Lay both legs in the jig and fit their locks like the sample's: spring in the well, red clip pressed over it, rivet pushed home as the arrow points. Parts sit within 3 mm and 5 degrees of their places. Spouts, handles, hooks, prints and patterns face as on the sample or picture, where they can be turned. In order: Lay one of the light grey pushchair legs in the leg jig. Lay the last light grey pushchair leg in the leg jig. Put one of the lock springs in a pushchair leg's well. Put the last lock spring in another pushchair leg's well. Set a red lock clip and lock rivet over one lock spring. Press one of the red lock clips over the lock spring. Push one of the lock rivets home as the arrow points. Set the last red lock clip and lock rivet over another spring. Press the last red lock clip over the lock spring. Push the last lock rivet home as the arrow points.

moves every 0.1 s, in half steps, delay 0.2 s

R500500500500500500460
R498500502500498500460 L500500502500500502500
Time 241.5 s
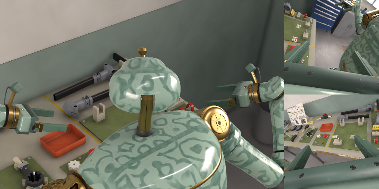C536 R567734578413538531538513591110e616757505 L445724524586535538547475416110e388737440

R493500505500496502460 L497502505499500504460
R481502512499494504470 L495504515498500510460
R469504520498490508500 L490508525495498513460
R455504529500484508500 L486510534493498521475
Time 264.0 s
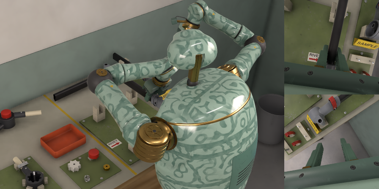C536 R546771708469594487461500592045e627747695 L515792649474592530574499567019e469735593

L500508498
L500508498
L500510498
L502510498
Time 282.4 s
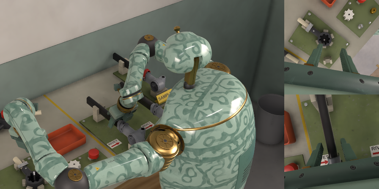C536 R483803617473592529572499569045e512740672 L420773540510597524593500462045e461737473

R500456500
R500438500
R502428500
R502432500
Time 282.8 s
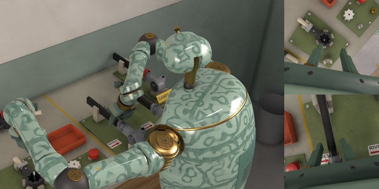C536 R482796617473592529572499569045e513735672 L420773540510597524593500462045e461737473

R500450500
R500470498
R502486500
R502494500
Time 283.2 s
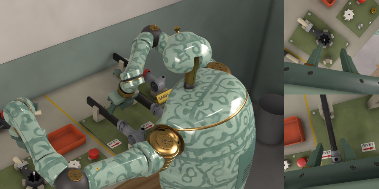C536 R482783617473592529572499569045e515728672 L420773540510597524593500462045e461737473

R500498500
hold
B499500499
B491499491
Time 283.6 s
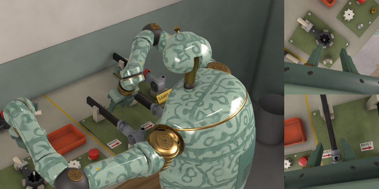C536 R482783617473592529573499569045e515727672 L420773540510597524593500462045e461737473

B478497477
B464495463
B452494451
B443494442
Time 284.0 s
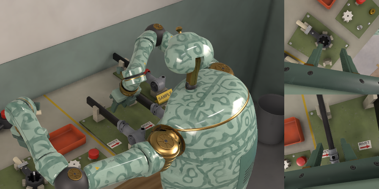C536 R493783620476592531577499564045e529727673 L426773546511597523590500457045e464737477

B439495438
B440495439
B445494443
B454495452
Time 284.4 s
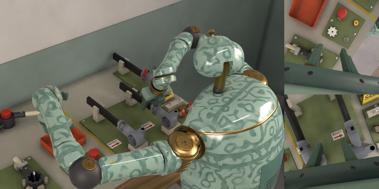C536 R523783623480592534585499552045e572727668 L446773560514597521582500443045e473737488

B465496463
B478497478
hold
hold
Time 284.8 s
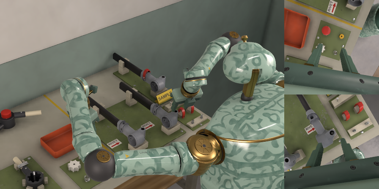C536 R550783621485592537592499540045e598727662 L464773570517597519574500433045e480737494

hold
hold
hold
hold
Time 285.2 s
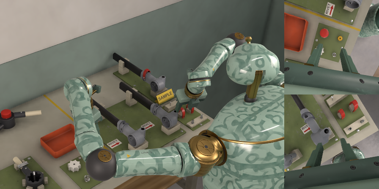C536 R549783622485592537592499540045e598727662 L464773570517597519574500433045e480737493

hold
R505500505500496500500
R510498510500492500500
R518500520498484500500
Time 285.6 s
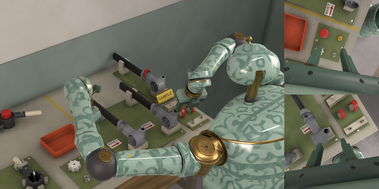C536 R549783622485592537591499541045e599727663 L464773570517597519574500433045e480737493

R522504529497478497481
R528510539497472497500
R532516542497468497500
R533526538497468497500
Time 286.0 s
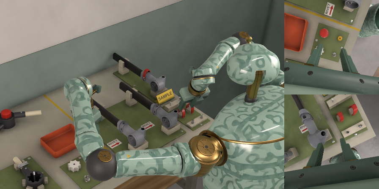C536 R554784628481593532584499554026e608729669 L464773570517597519574500433045e480737493

R528540533498470498500
R521556527498474498500
R516564520497476497500
R513560515498480498500
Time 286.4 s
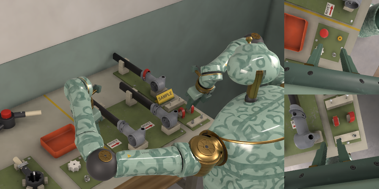C536 R559792635476594525570499571026e622736675 L464773570517597519574500433045e480737493

R512552511498484500500
R508538508498490500500
R505524505500494500500
R503510503500496500500
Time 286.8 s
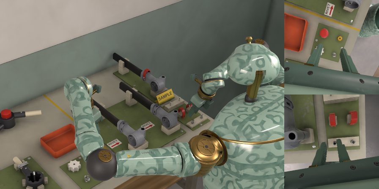C536 R561803638474594520561500579026e628744678 L464773570517597519574500433045e480737493

R502502500
hold
hold
R500504498
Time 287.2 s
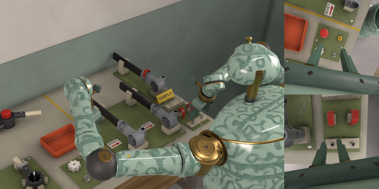C536 R562805638474594519559500581026e629745678 L464773570517597519574500433045e480737493

R500508498
R500516500
R498522500
R498520500
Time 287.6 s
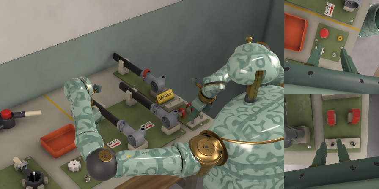C536 R562808638474594520559500581026e629746678 L464773570517597519574500433045e480737493

R500512500
hold
hold
R500500500500502500474
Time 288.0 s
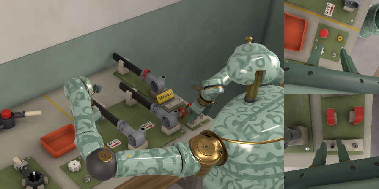C536 R561810638474594520559500581026e628748678 L464773570517597519574500433045e480737493

hold
hold
hold
hold
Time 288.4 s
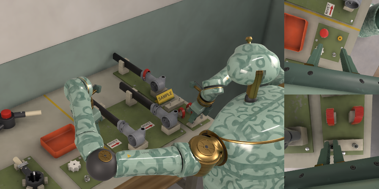C536 R561810638474595520560500580010e628748678 L464773570517597519574500433045e480737493

hold
R502492498
R500484498
R497468497500498500500
R491450496500494500500
R483428492500492500500
R476414489500490500500
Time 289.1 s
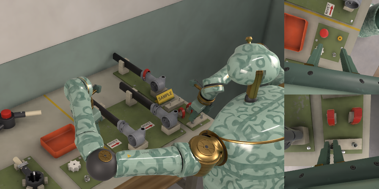C536 R561806638474594519559500581010e628744677 L464773570517597519574500433045e480737493

R461418481500486500500
R444434475500484500500
R427458470500484500500
R414478463500486502500
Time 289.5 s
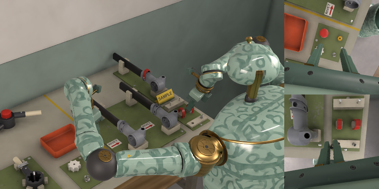C536 R554789635472595517552500586010e621735675 L464773570517597519574500433045e480737493

R403490458500486502500
R397496455500484502500
R397500455502484502500
R399500457502484502500
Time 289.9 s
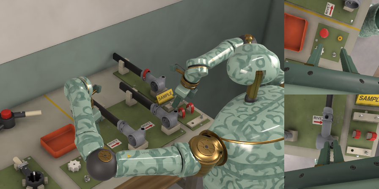C536 R535785627471595514542500591010e604733667 L464773570517597519574500433045e480737493

R399500457500484502500
R397500457500484502500
R397502457502486502500
R401506458502486502500
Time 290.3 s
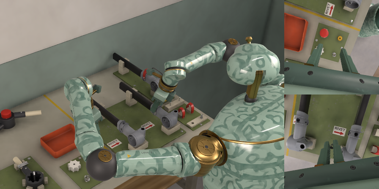C536 R511785617470595510530500595010e587734654 L464773570517597519574500433045e480737493

R414508463499488504500
R433510471499492504500
R455510482502496502500
R472508490502498502500
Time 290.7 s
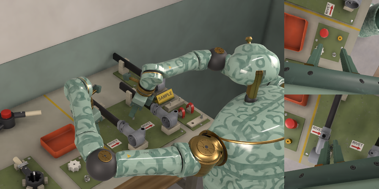C536 R494786609468595507522500597010e575736639 L464773570517597519574500433045e480737493

hold
hold
R502500502
hold
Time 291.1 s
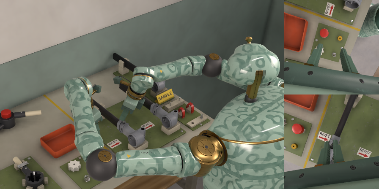C536 R489787607467594507521500598010e573737636 L464773570517597519574500433045e480737493

hold
R502502500
R502506500500498498500
R502508500
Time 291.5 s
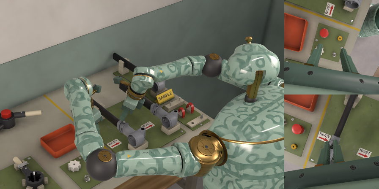C536 R489788607467594507521500598010e573737636 L464773570517597519574500433045e480737493

R502508500
R502508500498500500500
R502508500
R500510500
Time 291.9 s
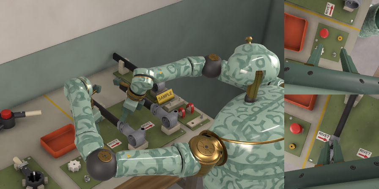C536 R489790607468595506520500598010e573739636 L464773570517597519574500433045e480737493

R500510500
R500508498
R502506498
hold
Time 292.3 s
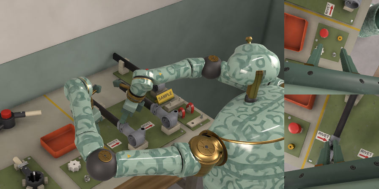C536 R489792607468595506520501598010e573740636 L464773570517597519574500433045e480737493

R502502500
hold
hold
R500502500500500500515
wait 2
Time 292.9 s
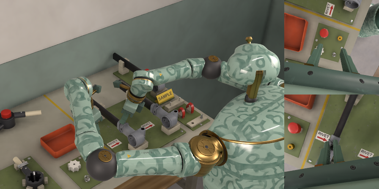C536 R489792607468595506520501598010e573740636 L464773570517597519574500433045e480737493

hold
R502494498
R502490498
R508484502500502500500
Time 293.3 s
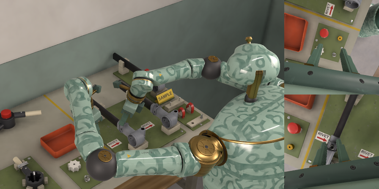C536 R489792608468595506520501598025e573740636 L464773570517597519574500433045e480737493

R519476508
R537472518500506500500
R557474529500510500500
R576482537500512500500
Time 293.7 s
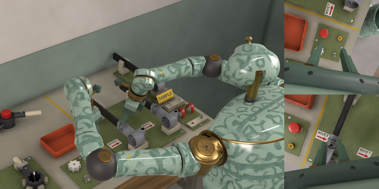C536 R492789609468595506521501598025e575737640 L464773570517597519574500433045e480737493

R589490542500512500500
R596498546500514498500
R600500547500514498500
R600500547500514498500
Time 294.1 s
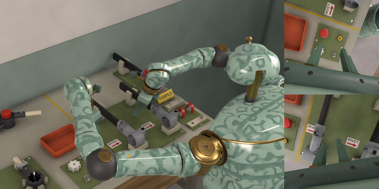C536 R508786617468594509529501596025e588734655 L464773570517597519574500433045e480737493

R600500547500514498500
R598500548500514498500
R596500546500514498500
R596500546498514498500
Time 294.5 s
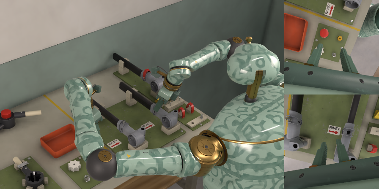C536 R531786628469594513540500592025e604732667 L464773570517597519574500433045e480737493

R598500546498514498500
R598500546500514498500
R594502545500514498500
R587512542500514498500
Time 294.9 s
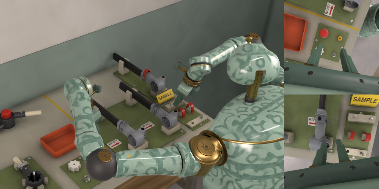C536 R548785636471594515548501588025e624733675 L464773570517597519574500433045e480737493

R574526535500512498500
R558542527500510500500
R541558517500508500500
R530564513500506498500
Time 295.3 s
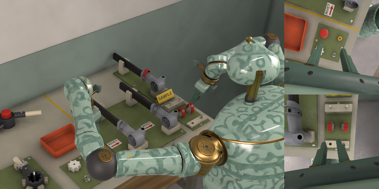C536 R566790645472594518556500583025e641737678 L464773570517597519574500433045e480737493

R523560509500504498500
R515546505500504500500
R511532505
R506516501
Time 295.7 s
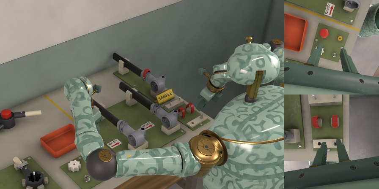C536 R571802647473594519559500581025e646744679 L464773570517597519574500433045e480737493

hold
R500500498
hold
hold
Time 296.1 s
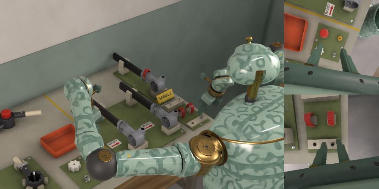C536 R572805648473594519559500580025e646745679 L464773570517597519574500433045e480737493

R500502500
R500508500
R500518500
R500522500
R500518500
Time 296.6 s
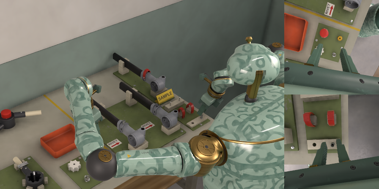C536 R572808648473594519559500580025e646746679 L464773570517597519574500433045e480737493

R502512500
R502506500
hold
R500500500500502498500
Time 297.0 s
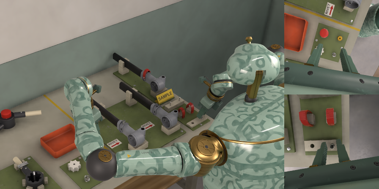C536 R572810648473594519559500580025e646748679 L464773570517597519574500433045e480737493

R500498500500502498476
R500498500500500500500
hold
hold
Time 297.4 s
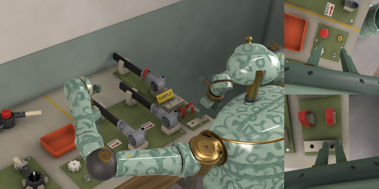C536 R572810648474595520560500580010e645748679 L464773570517597519574500433045e480737493

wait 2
R500494498
R500486498
R496470499500498500500
R492452498
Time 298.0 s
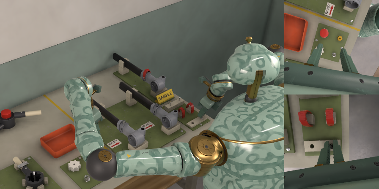C536 R572809648474595519560500580010e646747679 L464773570517597519574500433045e480737493

R484432497500496500500
R477418495500492500500
R463422492500490500500
R447432490500490500500
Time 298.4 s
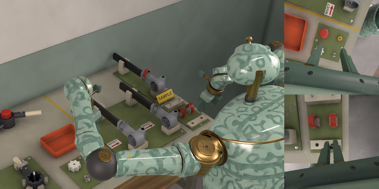C536 R569798648473594519558500582010e644740679 L464773570517597519574500433045e480737493

R431454487500490500500
R419472484500490500500
R407488484500490500500
R400496482500490502500
